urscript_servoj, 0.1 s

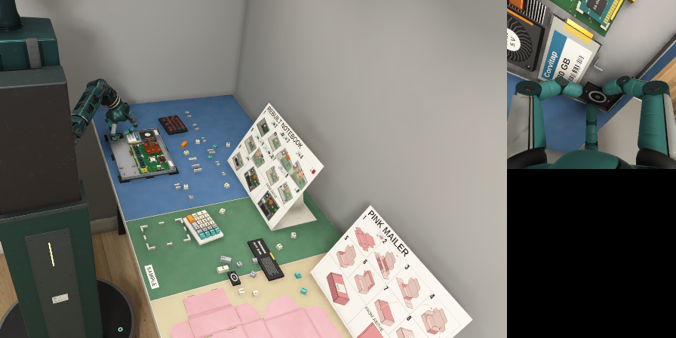R joints 35 27 80 -33 -83 -126, 442 -327 16, 0 0 -100, 3 100 0, 36, tips 0 -24 134, 24 14 137, -24 14 136. Torso joints 680. Base. Camera -1168 -24 1139, 68 -41 -61, -42 -90 14
servoj([0.6138, 0.4638, 1.3997, -0.5712, -1.4495, -2.2078])
rq_move(192)
set_thumb([0.000, -0.024, 0.134])
set_index([0.024, 0.014, 0.137])
set_middle([-0.024, 0.014, 0.136])
set_torso([0.680])
set_base([0.000, 0.000, 0.0000])

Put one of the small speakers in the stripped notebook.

servoj([0.6134, 0.4656, 1.4083, -0.5717, -1.4587, -2.2137])
rq_move(190)
set_middle([-0.026, 0.015, 0.137])
set_base([0.000, 0.000, 0.0002])
